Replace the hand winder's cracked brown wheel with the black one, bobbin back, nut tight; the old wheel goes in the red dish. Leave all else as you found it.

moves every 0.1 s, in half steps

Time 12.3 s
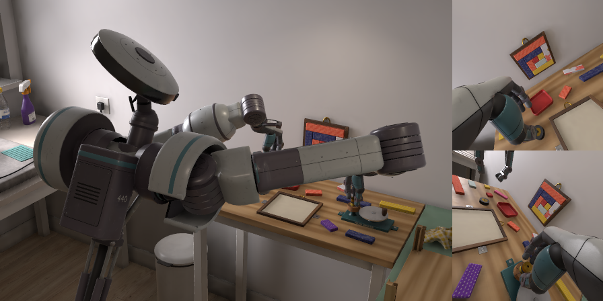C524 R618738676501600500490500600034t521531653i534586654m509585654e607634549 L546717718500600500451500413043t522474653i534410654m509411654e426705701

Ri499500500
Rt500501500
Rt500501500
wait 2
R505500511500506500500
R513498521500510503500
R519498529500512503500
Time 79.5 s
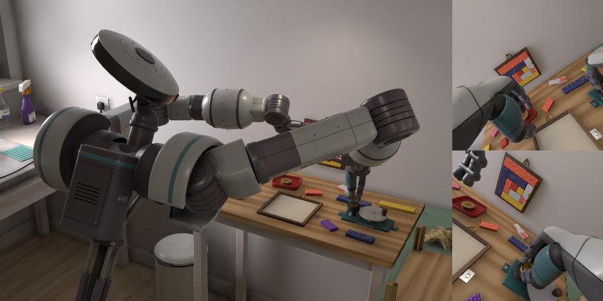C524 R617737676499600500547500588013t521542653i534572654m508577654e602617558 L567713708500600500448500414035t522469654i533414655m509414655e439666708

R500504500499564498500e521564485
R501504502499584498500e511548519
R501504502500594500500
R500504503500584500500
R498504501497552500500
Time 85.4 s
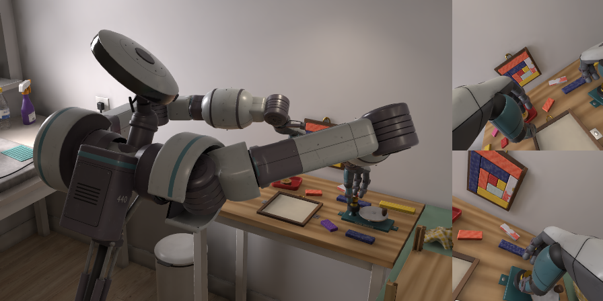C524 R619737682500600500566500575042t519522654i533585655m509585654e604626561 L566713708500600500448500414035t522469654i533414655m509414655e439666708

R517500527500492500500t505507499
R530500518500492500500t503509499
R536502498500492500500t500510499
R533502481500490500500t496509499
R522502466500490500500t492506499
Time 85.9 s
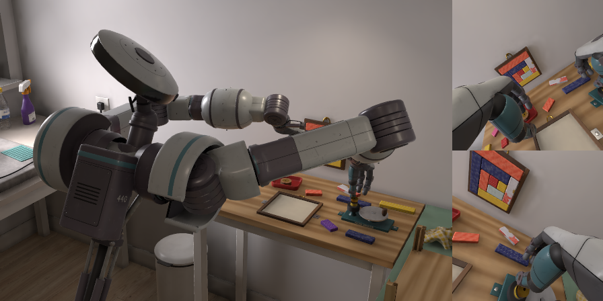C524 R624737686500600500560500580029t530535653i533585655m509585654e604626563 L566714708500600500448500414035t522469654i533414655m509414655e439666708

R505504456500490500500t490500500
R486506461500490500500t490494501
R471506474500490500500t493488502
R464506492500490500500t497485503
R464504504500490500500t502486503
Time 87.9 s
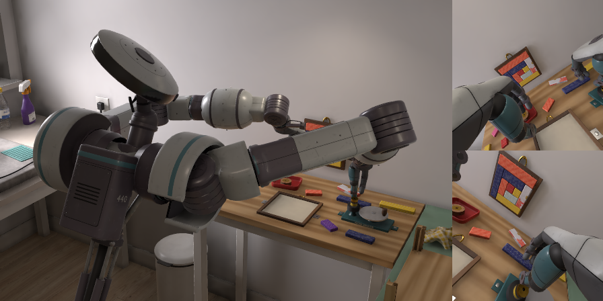C524 R623737687500600500543500590027t524537652i533585655m509585654e604626562 L566714708500600500448500414035t522469654i533414655m509414655e439666708

R510504460500492500500t494494501
R492504462500492500500t496491501
R477504472500492500500t499488502
R468502486500492500500t502490502
R466500500498494501500t504493501
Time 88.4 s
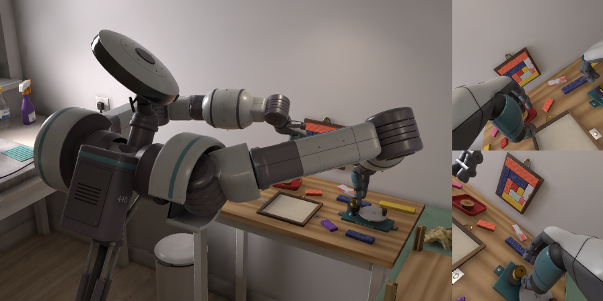C524 R621738679500600500536500593035t515529653i533585655m509585654e605627555 L567713707500600500448500415035t522469654i533414655m509414655e439666708

R468500511498494501500t506497501
R475500521500494500500t505500500
R486500528500492500500t504503500
R498500534500492500500t503505500
R514500532500494500500t501506499
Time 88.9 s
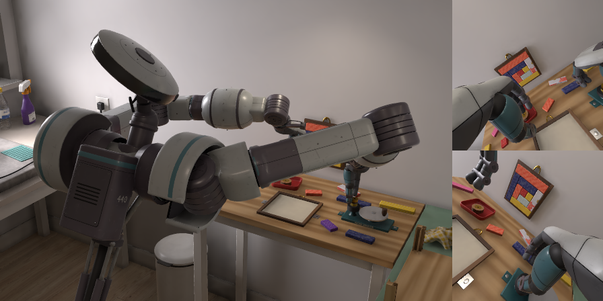C524 R616738684500600499530500595040t523524654i533585655m509585654e604626560 L566713708500600500448500414035t522469654i533414655m509414655e439666708

R528500524501494502500t500508499
R537500513500492500500t497508499
R538500502502492499500t494506499
R536502488502492499500t492503499
R531504472500492500500t496500500
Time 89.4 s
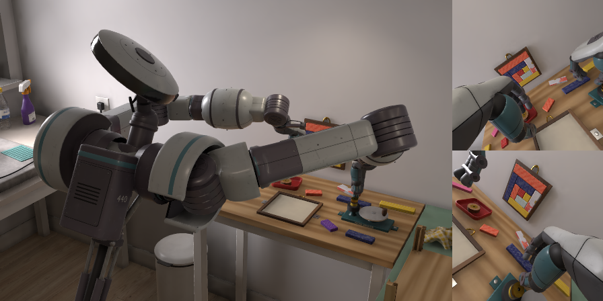C524 R623737687500600500524500597029t522535653i533585655m509585654e605629562 L567714708500600500448500414035t522469654i533414655m509414655e439666708

R519502459500492500500t498498500
R500498453501494502500t500497500
R478498457500494500500t501497500
R464500467500492500500
R461500481
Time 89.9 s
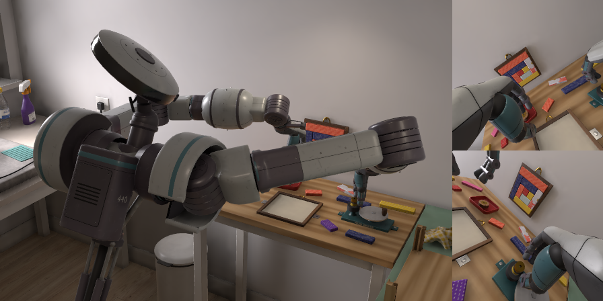C524 R622737677500600500518500598033t521531653i533585655m509585654e606631550 L567713708500600500448500414035t522469654i533414655m509414655e439666708

R471502491
R483502500
hold
R498500501
hold
hold
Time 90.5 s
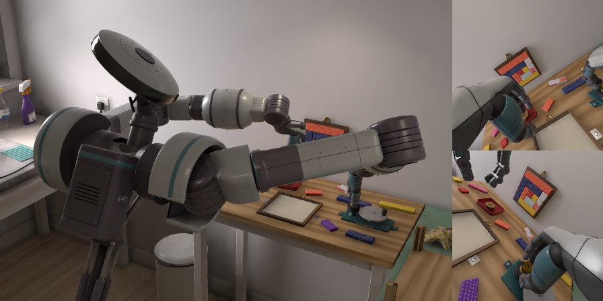C524 R617738676500600500517500598033t521531653i533585655m509585654e606630549 L567713708500600500448500414035t522469654i533414655m509414655e439666708

Rt500503500i500497500m500497500
Rt500504500i500495500m500495500
hold
Rt500503500i500495500m500495500
Rt500503500i500495500m500495500
Ri500495500m500495500
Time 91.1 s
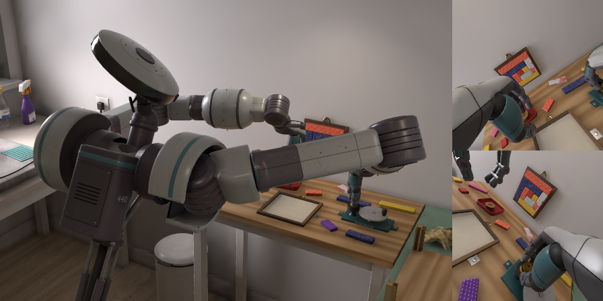C524 R618738676500600500517500598022t522536653i533578655m509578655e606630549 L567713708500600500448500414035t522469654i533414655m509414655e439666708

Rt500503500i500495500m501500500
Rt500503501i500495500m500501500
Rt500503501i500500499
Rt500504500i500501499
Rt500506498i499495499m500496499
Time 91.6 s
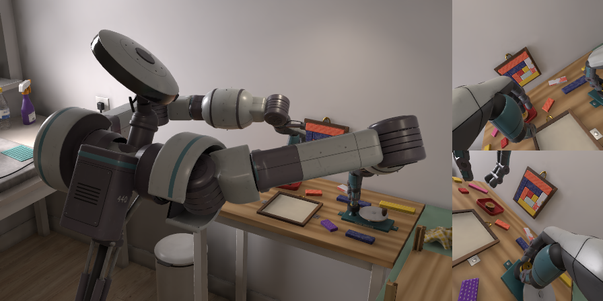C524 R617738676500600500517500598017t522539654i534576654m509579655e606630549 L567713708500600500448500414035t522469654i533414655m509414655e439666708

Rt501518494i498487497m500490496
Rt502525491i497483495m499486494
hold
Rt502525491
Rt503525491i498486495
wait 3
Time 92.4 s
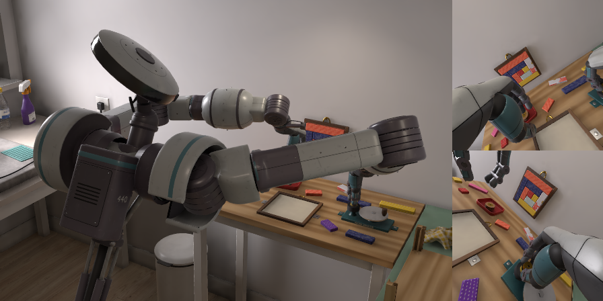C524 R617738676500600500517500598012t522542653i534573655m508576654e606630549 L567713708500600500448500414035t522469654i533414655m509414655e439666708

R500498500500506500500
R500498500500516500500
R500500500500526500500
R500500500499534498500
R500500500499538498500
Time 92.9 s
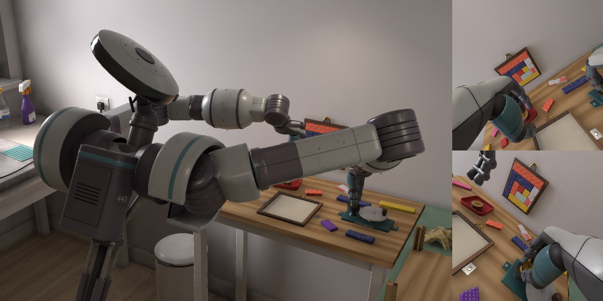C524 R617738676500600500537500593012t520542653i534572655m508576654e605627551 L566713708500600500448500414035t522469654i533414655m509414655e439666708

R500500500500538500500t505526490i497486495m500488495
R500500500500538500500t505525491i497487495m500489495
R500500500500538500500t506526490i497486495m500488495
R500500500500538500500t507530488i496485494m499486494
R500498500500538500500t508533486i496483493m499484493
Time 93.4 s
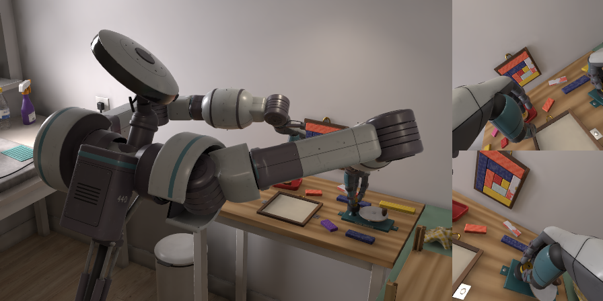C524 R617738676500600501566500575011t518542652i535571654m509577654e605628554 L567713708500600500448500414035t522469654i533414655m509414655e439666708

R500498500498538501500t509534485i495482493m498482492
R500500500498538501500
R500500500499530498500t511534486
R502500499499520498500
R503500498498514501500
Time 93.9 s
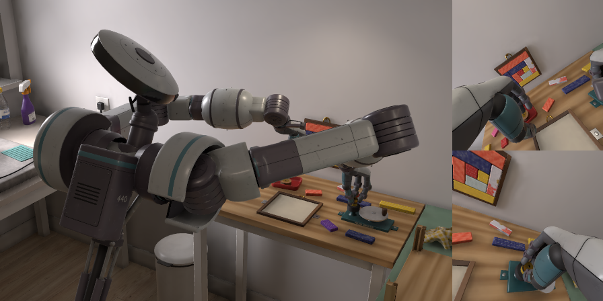C524 R617738677500600501582500557011t516542652i533570654m508577654e605627560 L566713708500600500448500414035t522469654i533414655m509414655e439666708

R502500499500496500500t514535486
hold
R500500497
hold
Rt515535485i497483492
Rt509522493i498489496m500489496
Rt502504499i499498499m500498499
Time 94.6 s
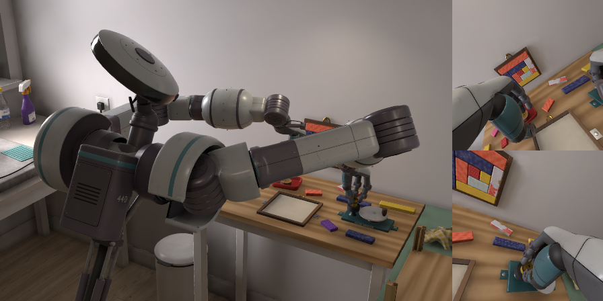C524 R617738677501600501580499559011t517542652i534570654m508577654e605627559 L567713708500600500448500414035t522469654i533414655m509414655e439666708

Rt499500500i499501500m500501500
Rt500499500i499501500
Rm500501500
Rt501499500i500501500
Rt501497500i500504500m500504500
Rt504492500i500512500m500508500
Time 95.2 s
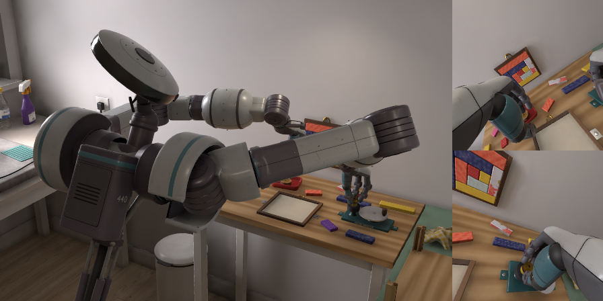C524 R617738677501600501581499559019t516538653i534575655m508581655e605627559 L567713708500600500448500414035t522469654i533414655m509414655e439666708

Rt505491500i500515499m501510499
Rt504494500i499513499m501506500
Ri500504500m501501500
Ri500498500m500498500
R498494501i500497501m500497500
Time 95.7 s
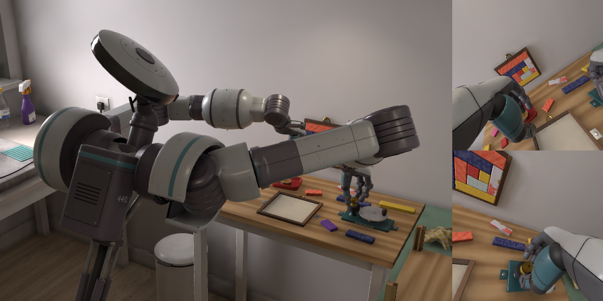C524 R617738677500600501581499559035t520531653i534586654m509587654e605627559 L567713708500600500448500414035t522469654i533414655m509414655e439666708

R500480500498500501500i500498500
R500458500t501496500i500504500m500503500
R500436500t501492500i500508500m500507500
R500420500m500507500
R505416496
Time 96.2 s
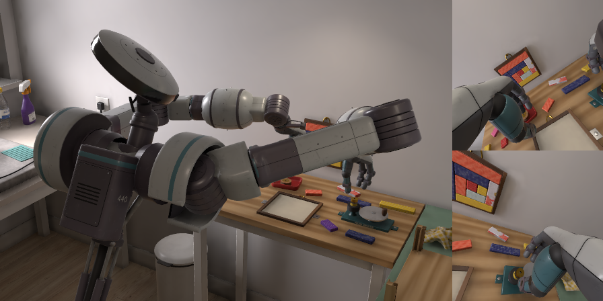C524 R617723677500600500581500559048t521524653i534592655m509592654e604622555 L567713708500600500448500414035t522469654i533414655m509414655e439666708

R514426492
R527446485
R542466479
R554484473
R554496473
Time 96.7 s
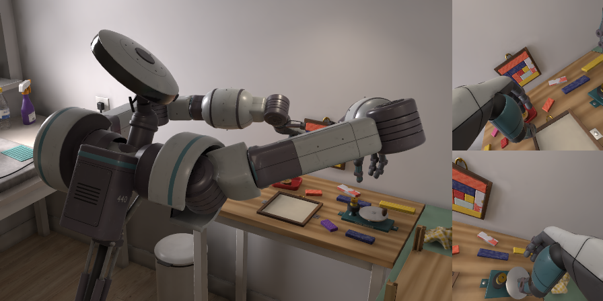C524 R627713672500600500581500559049t521523653i534593655m509593654e603619547 L567713708500600500448500414035t522469654i533414655m509414655e439666708

R539500479
R525500487
R511500495
R506500498
hold
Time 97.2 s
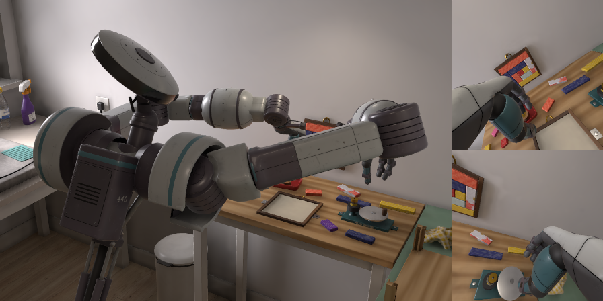C524 R632713669500600500581500559050t521523653i534593655m509593654e604620544 L567713708500600500448500414035t522469654i533414655m509414655e439666708

hold
hold
hold
hold
hold
